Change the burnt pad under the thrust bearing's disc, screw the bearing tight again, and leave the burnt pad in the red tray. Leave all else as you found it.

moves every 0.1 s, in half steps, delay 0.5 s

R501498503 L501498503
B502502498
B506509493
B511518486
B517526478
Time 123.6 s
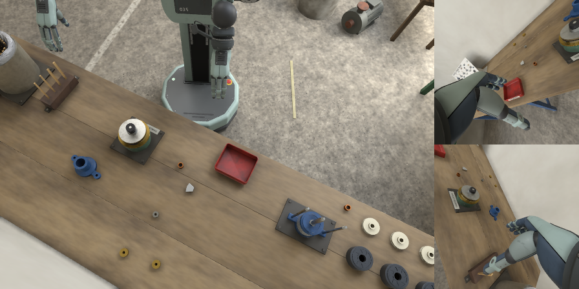C568 R383676414499600500495500400081t513490603i518589604m503590605r489590602e438622467 L505688381500600499504501600081t513510603i518411604m503411605r489410602e553628454

B523534472
B528541466
B533547461
B536552457
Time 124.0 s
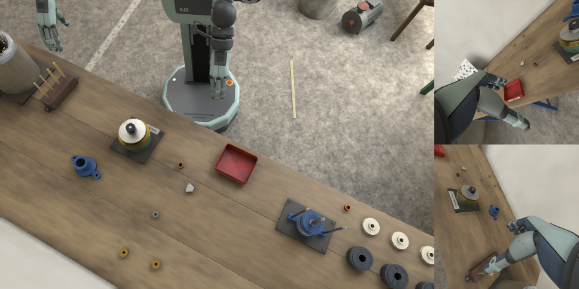C568 R383677414500600500493500400081t513490603i518589604m503590605r489590602e440622466 L505688379500600499507501600081t513510603i518411604m503411605r489410602e555628450

B538554455
B540556453
B541557452
B539556453
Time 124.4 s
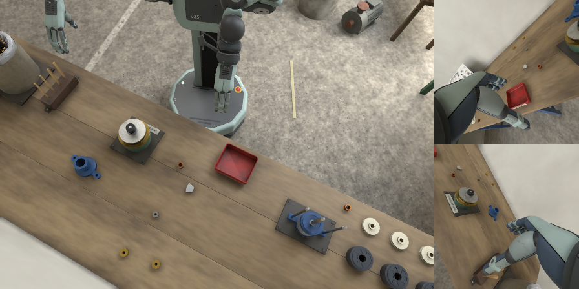C568 R390676412499600500485500401081t513490603i518589604m503590605r489590602e448623460 L508688367500600499514501599081t513510603i518411604m503411605r489410602e562629437

B538554455
B536551457
B532546461
B528540466
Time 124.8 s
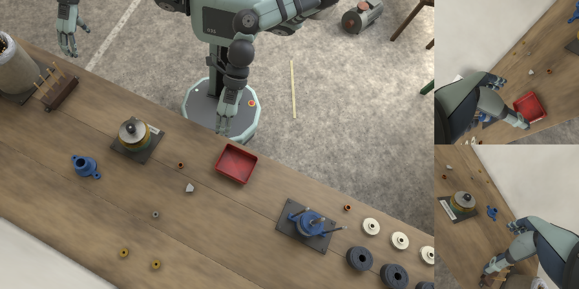C568 R399676407499600500472500404081t513490603i518589604m503590605r489590602e463622448 L510688347500600499528501596081t513510603i518411604m503411605r489410602e572628410

B523534473
B517526479
B511518485
B506508493
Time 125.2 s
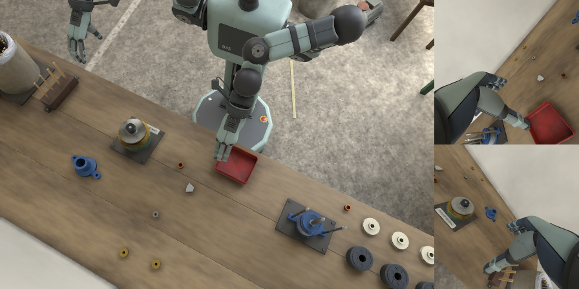C568 R408676401499600500459500409081t513490603i518589604m503590605r489590602e477622434 L510688328499600500540500592081t513510603i518411604m503411605r489410602e580628382

hold
hold
hold
hold
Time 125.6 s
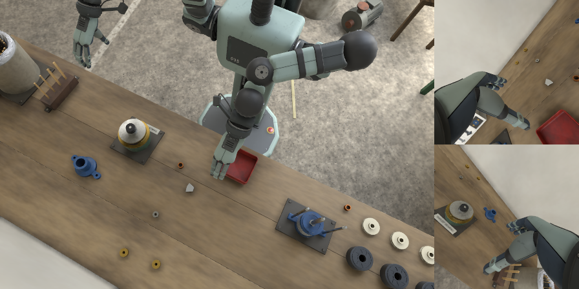C568 R413676397499600501453500412081t513490603i518589604m503590605r489590602e484622424 L509688316499600500547500588081t513510603i518411604m503411605r489410602e583628363

hold
hold
Rr500497501
Ri501500500m501500500r500480499
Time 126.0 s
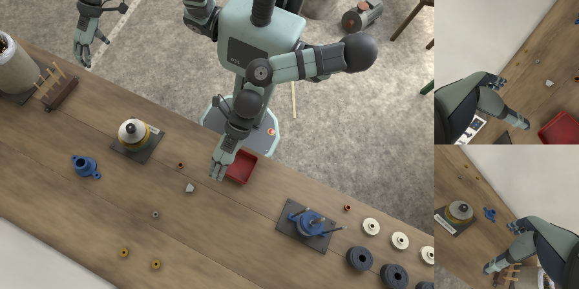C568 R412676398499600500452500412081t513490603i518589604m503590605r489590602e485622422 L508688316500600499547501588081t513510603i518411604m503411605r489410602e583628360

Ri502500500r501451484
Rm502500500r502450462
Rr502468458
hold
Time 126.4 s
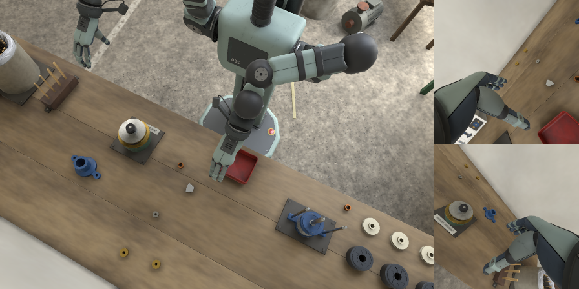C568 R413676397499600500452500412081t513490603i518589604m503590605r489590602e485622422 L509688316500600500547500588081t513510603i518411604m503411605r489410602e583628360

hold
Rr500500495
Rr500501496
Re503494513
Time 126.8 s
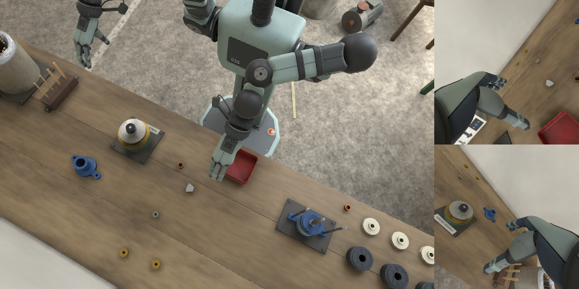C568 R413676398499600500452500412081t513490603i520589604m505590605r491537577e485622422 L508688316500600500547501588081t513510603i518411604m503411605r489410602e583628360

Re505490525
R504500500500496500500t500502501i500495501m500498500e503490526
R508504493500484500500t500506501i500491501m500494500
R511512483500468500500t500509501i500489501m500491500
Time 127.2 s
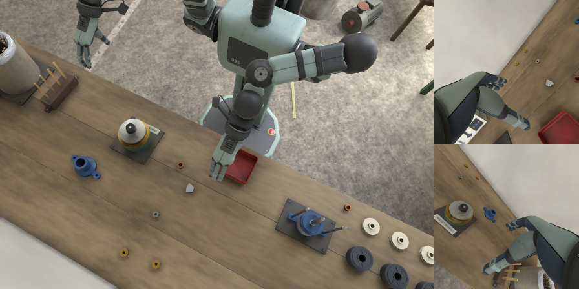C568 R413676398499600500452500412081t513489603i520589604m505590605r491534557e485622422 L508688316500600500547501588081t513510603i518411604m503411605r489410602e583628360

R515522470500450500500t500510501i500490500m500489500
R518530460500434500500t500510500i500490500m500489500
R521532454498426499500t500511500i500496500m500489500e426508523
R524534452498424499500t500505500i500496500m500495500e422512530
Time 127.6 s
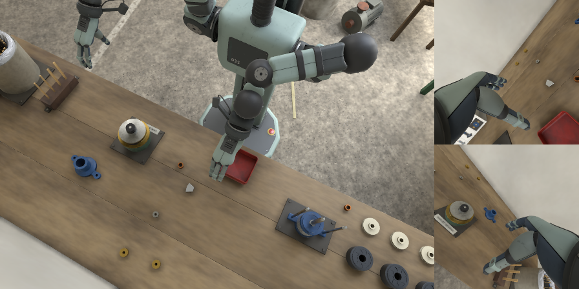C568 R413677397499600500454500411081t513491604i520586605m505588605r491534555e486621426 L508688316500600500547501588081t513510603i518411604m503411605r489410602e583628360

R528536449498426499500t500504500i500497500m500495500e422520521
R530542441499438502500t500502500i500499500m500499500e435526501
R533548429499476502500t501522497i500491499m500490498r500500499
R536550428500516500500t500501500i500499500m500499500r500499500
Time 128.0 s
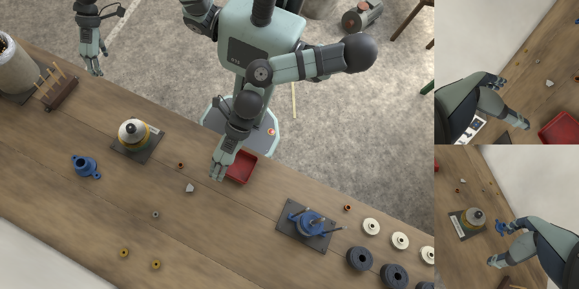C568 R416683389500600501499501400056t513504605i520572606m505574605r491534555e473622430 L508688316500600500547500588081t513510603i518411604m503411605r489410602e583628360

R533540443501550498500t500498500
R525530459500570500500r500500501
R520524470499576502500
R516522472499576502500
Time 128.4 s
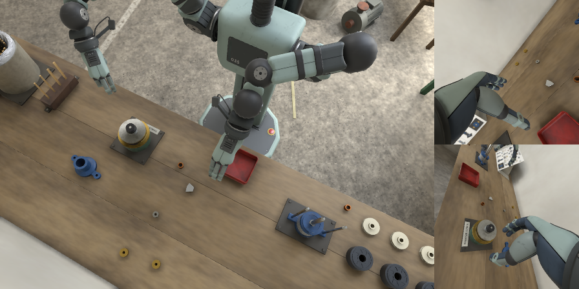C568 R421691378500600500538500408048t513509605i520570606m505570605r491534555e462625432 L508688316500600500547501588081t513510603i518411604m503411605r489410602e583628360

R513524470500576500500e587508465
R513524469500576500500e578510474
R512518477500560500500e555508483
R507506490499532502500
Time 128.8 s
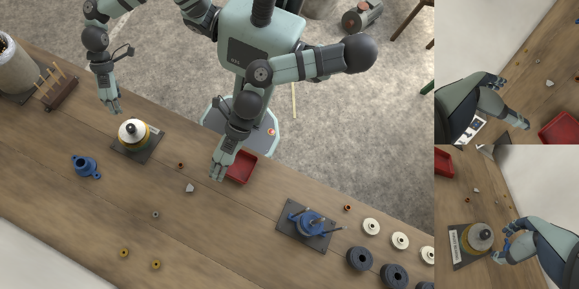C568 R426699366500600500501500400045t513511605i520568606m505569605r491534556e473625422 L509688316500600500547501588081t513510603i518411604m503411605r489410602e583628360

hold
R498498504500500500500
hold
R501500503
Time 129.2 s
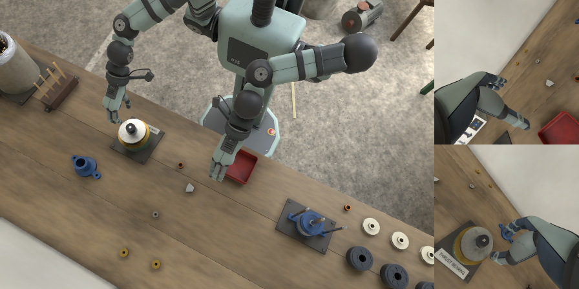C568 R429704360500600500450500413046t513510605i520569606m505569605r491534556e491625416 L508688316500600500547500588081t513510603i518411604m503411605r489410602e583628360

Re491496504
Re473484527
Re455476549
R501496503e443476556
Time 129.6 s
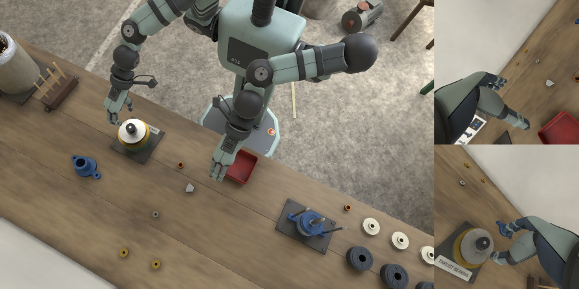C568 R429704359500600500443500418046t513510604i520569606m505569605r491534556e495626415 L508688316500600500547501588081t513510603i518411604m503411605r489410602e583628360

Re439482555
Re434488552
R502498501e430496550
R502496501e428502545
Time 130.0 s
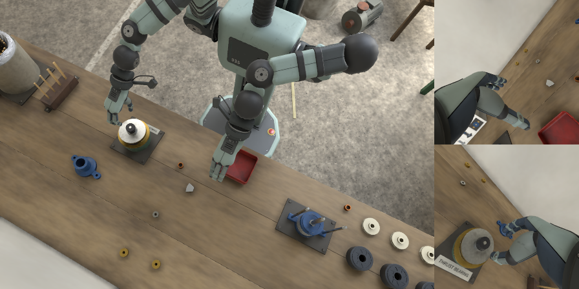C568 R429705359500600500443500418046t513510605i520569606m505569605r491534556e493624417 L509688315499600500547500588081t513510603i518411604m503411605r489410602e583628360

R502496501499500502500e428510542
Re426516537
R499498502e424524531
R499496502e424530527
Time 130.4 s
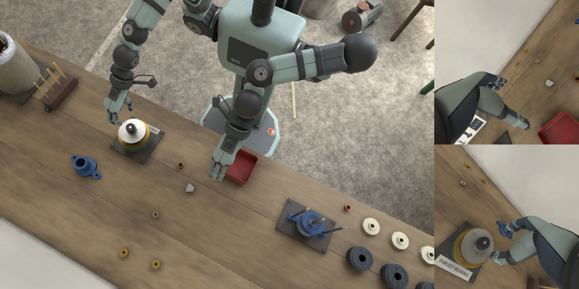C568 R429705359500600500443500418046t513510605i520569606m505569605r491534556e477620432 L508688316499600500547501588081t513510603i518411604m503411605r489410602e583628360

Re427536521
Re429540516
R501498503500502500500e440540508
R502502501500506500500e467524495
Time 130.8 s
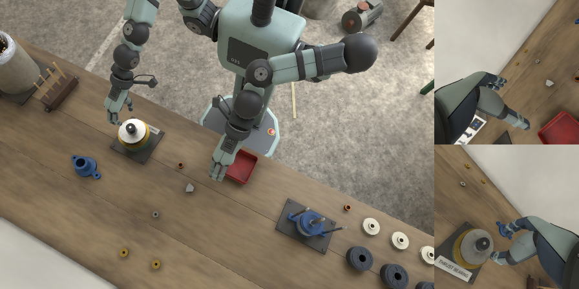C568 R429705359500600500443500418046t513510604i520569606m505569605r491534556e462623441 L508688316500600500547501588081t513510603i518411604m503411605r489410602e583628360

R504508497500514500500
R509514491499522502500
R511518487500530500500
R509522487500534500500
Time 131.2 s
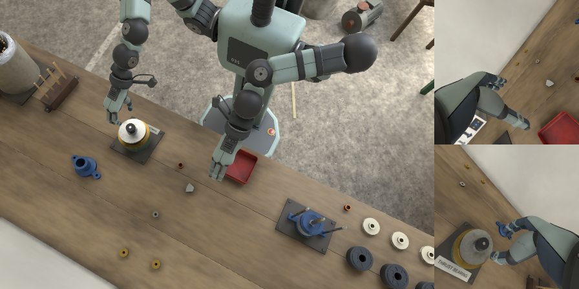C568 R429705359500600500443500418046t513510605i520569606m505569605r491534556e447631445 L508688316500600500547501588081t513510603i518411604m503411605r489410602e583628360

R507522486500536500500
R506522487500534500500
R507520490500532500500
R505514494500526500500
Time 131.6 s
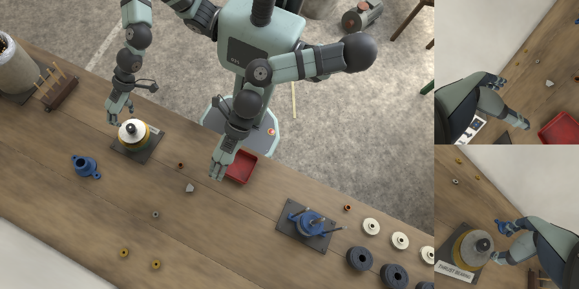C568 R430707358500600500431500427046t513510604i520569606m505569605r491534556e449631439 L508688316500600500547501588081t513510603i518411604m503411605r489410602e583628360

R504508496500516500500
R503504499500508500500
hold
hold
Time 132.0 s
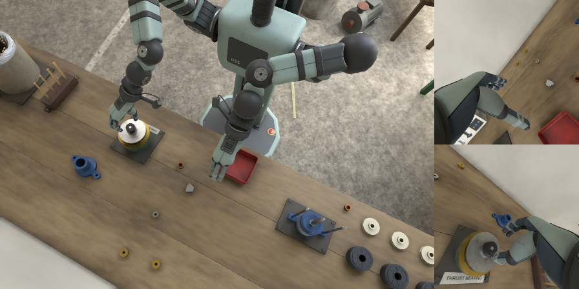C568 R431712355500600500417500444046t513510605i520569606m505569605r491534556e453630431 L508688316500600500547500588081t513510603i518411604m503411605r489410602e583628360

hold
hold
hold
R503498504
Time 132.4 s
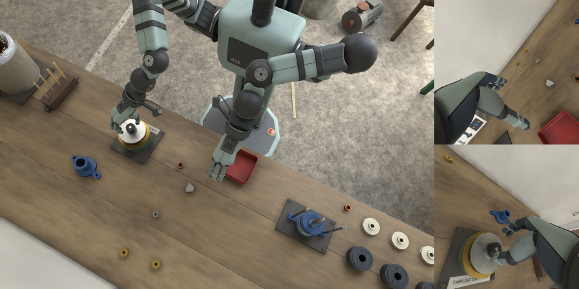C568 R431713354500600500412500453046t513510604i520569606m505569605r491534556e456631425 L508688316500600500547501588081t513510603i518411604m503411605r489410602e583628360

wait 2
R500500504
R498508508
R496518513
R495528515
R495534515t500503500i500498500m500498500
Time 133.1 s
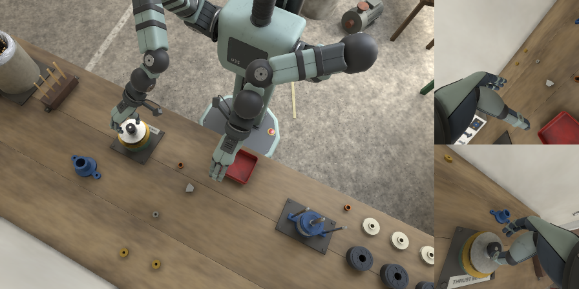C568 R432713354500600500412500453046t513510605i520569606m505569605r491534556e456631425 L508688316500600500547501588081t513510603i518411604m503411605r489410602e583628360

R497530510t500506500i500495500m500495500
R499524506t500509500i500492500m500491500
R501512503t500511500i500490500m500490500
Rt500507500i500492500m500492500
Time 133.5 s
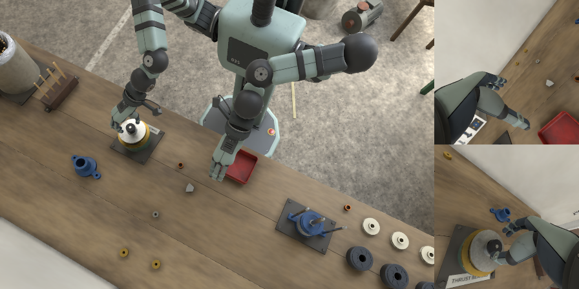C568 R431716356500600500412500453046t513510605i520569606m505569605r491534556e455631425 L508688316500600500547501588081t513510603i518411604m503411605r489410602e583628360

R504498502500494500500t501515496i500492498m500493497r500500499
R502498501500488500500t504533485i498484494m499486493r500500497
R502498501498480499500t507546470i497475489m499478488
R500496500497474501500t508547466i497473487m499477487
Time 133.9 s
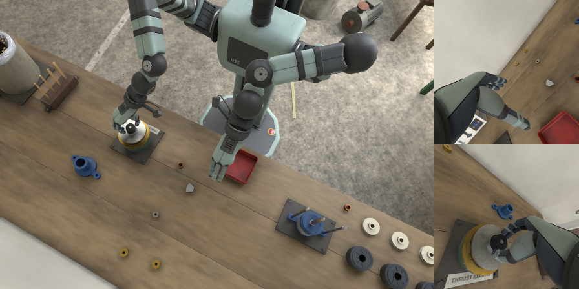C568 R430722357500600500412500453029t513519605i520561606m505560605r491534556e452633424 L508688316500600500547500588081t513510603i518411604m503411605r489410602e583628360

R500496500499472502500t508548462i497470485m500476486r500500498
R500494500500470500500r500500498e473510527
R501494498500470500500t507547464r500500498
R502494496498470499500t506544469i497473488m500478488r500500498
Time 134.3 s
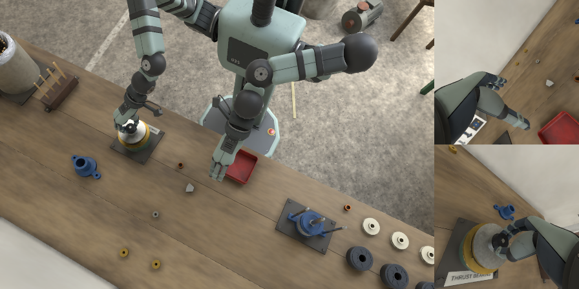C568 R430723358500600500416500446021t513524604i519558605m504556604r491534553e450634426 L508688316500600500547501588081t513510603i518411604m503411605r489410602e583628360

R501494498499468502500t506540475i497477491m500481491r500500498
R501494498499468502500t505535481i498481493m500485493r500501498
R501494498500464500500t504531485i498482494m500487494r500501498
R504494497498460499500t504526488i496486495m498489495r500501498
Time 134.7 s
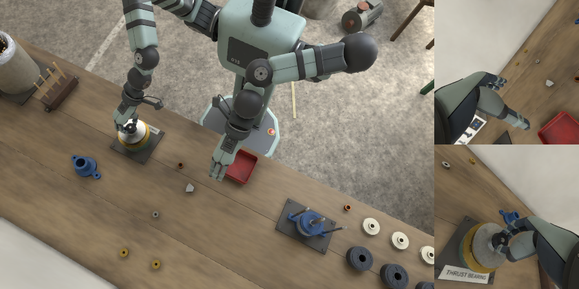C568 R430723358500600500427500432020t513524604i520558605m505556604r491534551e447634431 L508688316500600500547501588081t513510603i518411604m503411605r489410602e583628360

R503494499498456499500t503523491i497486496m500491496
R503494499500450500500t504526489i498485495m501490495r500501499
R503494499500438500500t505535482i498480493m500485493
R503494499499426502500t506540476i497477490m500482491
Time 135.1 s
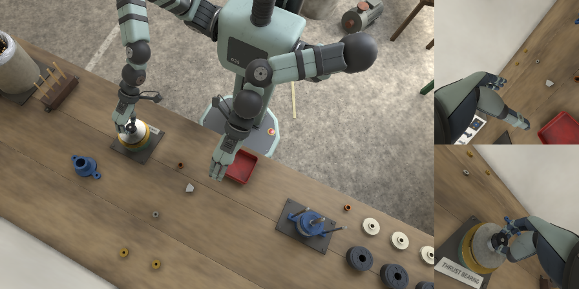C568 R430723358500600500447500415020t512524604i521558605m505556604r491535549e441637438 L508688316500600500547501588081t513510603i518411604m503411605r489410602e583628360

R504492500499410502500t507544471i496474489m500479489
R504492502499396502500t508544470i497473488m500479488
R504492502500390500500t509548465i496468485m501474486
R508492502500390500500t511545469m504480490
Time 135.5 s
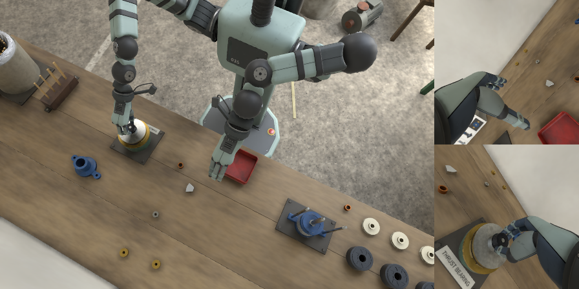C568 R430723357500600501475501403021t512523603i520558605m505556604r491536547e437640443 L508688316500600500547500588081t513510603i518411604m503411605r489410602e583628360

R510494503500390500500t510540475i493470488m503482492
R513496506500390500500t508535480i493473489m503485492
R513498511502388501500t507529486i494475491m502488494r500501499
R512498517504390502500t506521492i490479493m499491496
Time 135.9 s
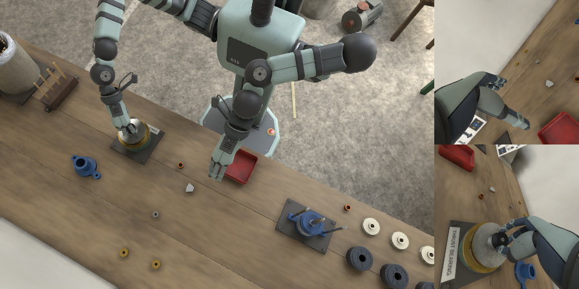C568 R429723357500600500541500409015t510527602i523558605m500551602r491536547e432646445 L508688316500600500547500588081t513510603i518411604m503411605r489410602e583628360

R504498518504390502500t511513496i488484495m498494498r500501499
R501500516504390502500t512508498i492489497m500498499
R499502515504392502500t510507499i496491498m501500500e547536416
R496502516504396502500t506505499i497493498m501501500
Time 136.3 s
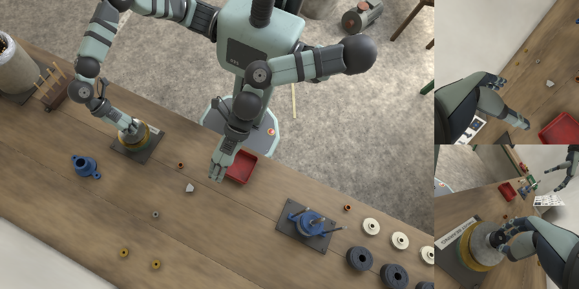C568 R429722355500600498594499465013t508528602i530556605m507553605r491536547e433650429 L508689315500600500547500588081t513510603i518411604m503411605r489410602e583628360

R495502515504414502500t501502499i500497499m501500500
R493502514504440502500t498501499i501500500m501500500
R491502513502484501500m500501500
R493502510502526501500t501501500i501501500
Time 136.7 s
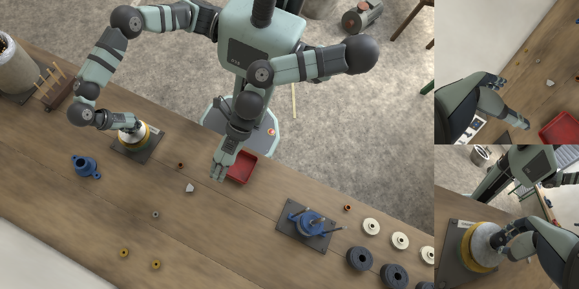C568 R431722355500600498590501544018t509525604i522559606m504552604r491537546e440656410 L509688315499600500547501588081t513510603i518411604m503411605r489410602e583628361

R494502508502570501500i501502500m500500499
R496502507502600501500t504499500i500503500m500502500 L498498504
R496500507502616501500t506496500i499505499m501505499r500498503
R500498504500618500500t506492500i498506499m501508499r500499504
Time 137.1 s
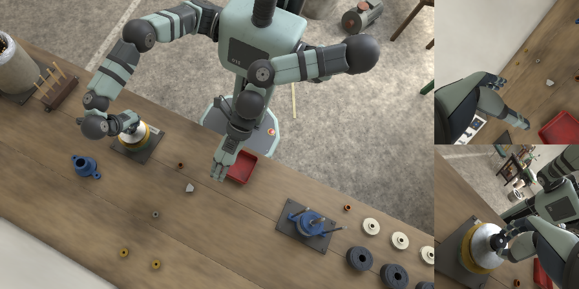C568 R431722357501600500554500584022t506522603i522559606m504554605r491537546e449659400 L509688316499600500547501588081t513510603i518411604m503411605r489410602e583628360

R504498502501620498500t506493500i498503499m502508499r500497506
R504498502501618498500t502497501i498500500r500498506
R504498502500616500500m501501501r500499504
R504498502500614500500m500498501r500500503e476484597
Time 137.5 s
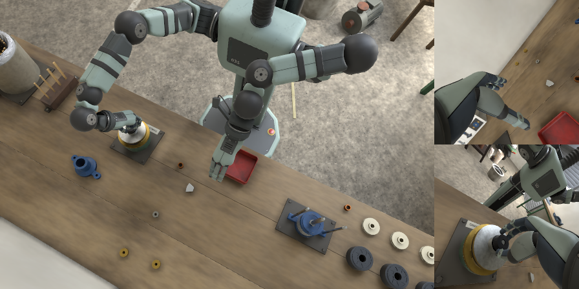C568 R430722357500600500588500547027t507520604i523561606m504558605r491537546e443658406 L508688316500600500548500588081t513510603i518411604m503411605r489410602e583628360

R502496501500614500500
R502498501500614500500
R503498499500614500500
R503498499500614500500
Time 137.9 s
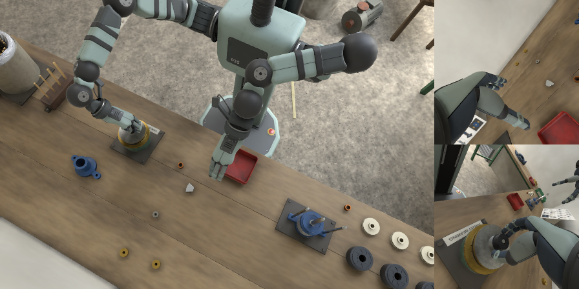C568 R430722357500600500589500454039t513514604i520565605m506567605r491534554e433649430 L508688316500600500547500588081t513510603i518411604m503411605r489410602e583628360

R501498498500614500500e526468488
R503498499500616500500t500502500i500499500m500498500
R503500499500616500500t500505500i500495500m500495500
R503500499500612500500t500505500m500495500
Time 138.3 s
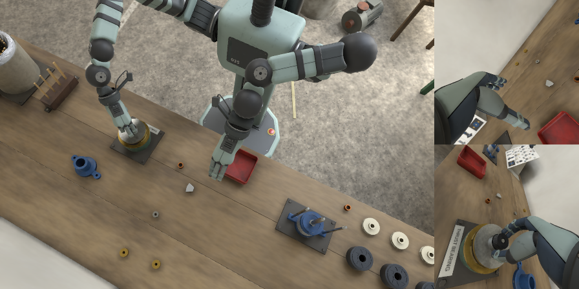C568 R430722358500600500536500407038t513514605i520564605m505565605r491534555e431647443 L508688316500600500547501588081t513510603i518411604m503411605r489410602e583628360

R503500499500594500500t500505500i500495500m500495500
R503498499497568501500i500498500m500498500
R501500503498538499500t501516496i499493499m500492498r500500499e522502460
R501498503t504537483i498482494m499482492r500500498
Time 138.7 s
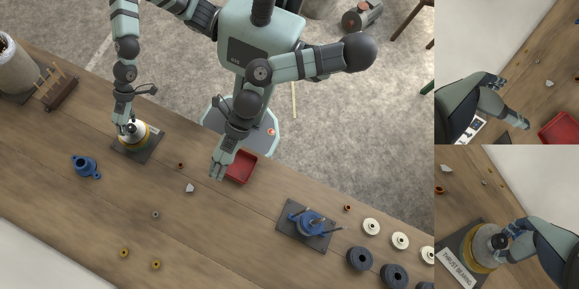C568 R430722358500600501456501410036t513515605i520564605m505563605r491534555e437640443 L508688316500600500547501588081t513510603i518411604m503411605r489410602e583628360

R499498502500502500500t507544475i497477491m499478489
Rt506539479i497480492m499481490r500500498
R500498500t506537481m499481491r500500498
R500498500500496500500t505532486i499483495m498484494r500500498
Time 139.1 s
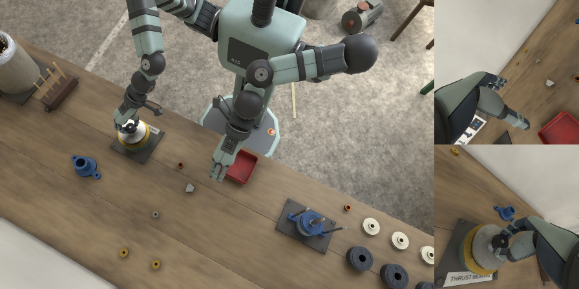C568 R430722357500600500413499451026t512519605i520559605m505558605r491534555e450634426 L509688315500600500547500588081t513510603i518411604m503411605r489410602e583628360

R500498500500484500500t504525491i500487497m499488496r500500498
R500498500500464500500t503517495i500491498m499492497r500500498
R500498500500430500500t502512497i499494499m500495498r500500498
R500496500500400500500t501509498i499495499m500496499r500501498
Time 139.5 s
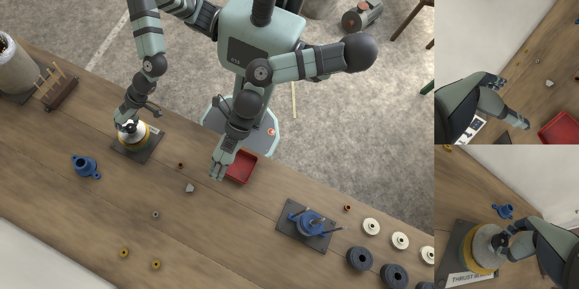C568 R430722357500600500412500453021t511523604i519557605m506556605r491534553e451634424 L508688316500600500547501588081t513510603i518411604m503411605r489410602e583628360

R502496501498386499500t501507498i499496499m500498499r500501498
R502496501498384499500t500506499i499497499
R502496501499384502500t500504499m500499499r500501500e452552538
R504496502499382502500t500506499i500495499m500497499r500500501
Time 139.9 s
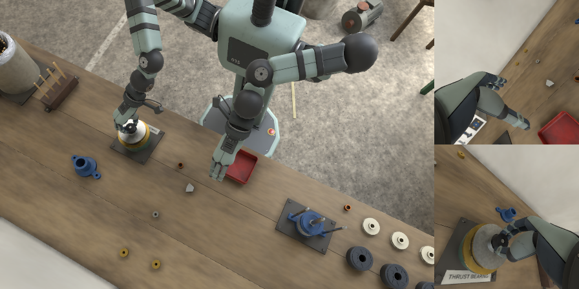C568 R430722357500600501421500438022t512522604i520557605m505556605r491534550e449634427 L509688316499600500547501588081t513510603i518411604m503411605r489410602e583628360

R504496502499382502500t500511497i499492498m500495498
R504496502499384502500t501518495i499489497m500491497
R504496504499384502500t501521493i498487496m500490496r500501499
R504498504500386500500m500490496
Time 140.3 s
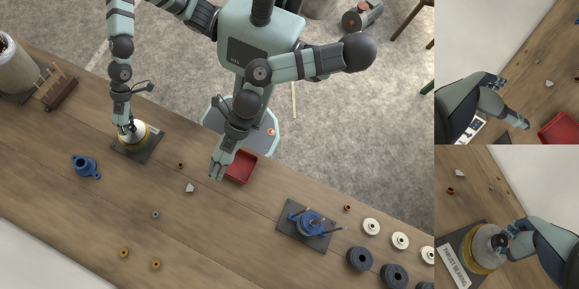C568 R430722357501600501500501400024t513521605i520559605m505557605r491535548e433645446 L508688316500600500547501588081t513510603i518411604m503411605r489410602e583628360

R504498504500384500500t501519494r500501498
R504498506500384500500t501517495m500491497
R503498508500386500500t501516495i499488497
R503500508502386501500t502514496i500490498m500492497
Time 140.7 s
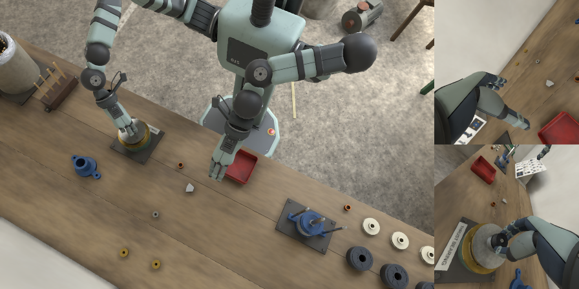C568 R430722357500600500574500433022t513523604i520559605m505556605r491535549e432649436 L508688316500600500547501588081t513510603i518411604m503411605r489410602e583628360

R501500507502386501500t502513496i500492498m500493497
R501500507502390501500t502509498i499494499m500495498e550528427
R498500508501408503500t501503500i499498500m500498500
R498500508501436503500t501500500i499501500m500500501
